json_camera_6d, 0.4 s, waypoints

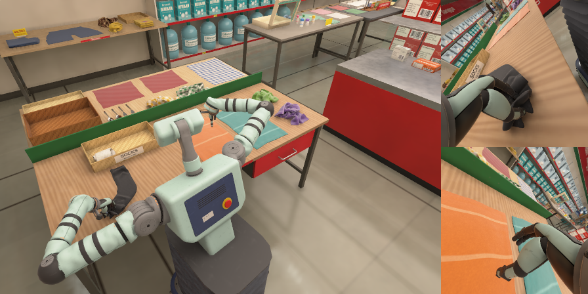R -48 -154 1609, 0 77 64, 9 -64 76, 59, tips 13 3 104, 18 75 106, 3 75 106. L -527 313 1265, 0 76 64, -36 60 -71, 13, tips 13 -27 104, 18 -53 105, 4 -52 105. Base. Camera 1814, 0 -77 -64
{"right": {"position": [-0.048, -0.154, 1.609], "rotation": [-0.996, -0.060, 0.073, 0.095, -0.638, 0.764], "gripper": 0.059, "thumb": [0.013, 0.003, 0.104], "index": [0.018, 0.075, 0.106], "middle": [0.003, 0.075, 0.106]}, "left": {"position": [-0.527, 0.313, 1.265], "rotation": [0.935, 0.230, -0.270, -0.355, 0.602, -0.715], "gripper": 0.013, "thumb": [0.013, -0.027, 0.104], "index": [0.018, -0.053, 0.105], "middle": [0.004, -0.052, 0.105]}, "base": [0.000, 0.000, 0.000]}

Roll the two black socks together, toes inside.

{"right": {"position": [-0.048, -0.154, 1.609], "rotation": [-0.996, -0.059, 0.074, 0.095, -0.638, 0.764], "gripper": 0.060, "thumb": [0.013, 0.003, 0.104], "index": [0.018, 0.076, 0.106], "middle": [0.003, 0.075, 0.106]}, "left": {"position": [-0.526, 0.315, 1.268], "rotation": [0.935, 0.229, -0.271, -0.355, 0.599, -0.718], "gripper": 0.002, "thumb": [0.013, -0.033, 0.105], "index": [0.018, -0.048, 0.105], "middle": [0.004, -0.047, 0.105]}, "base": [0.000, 0.000, 0.000]}
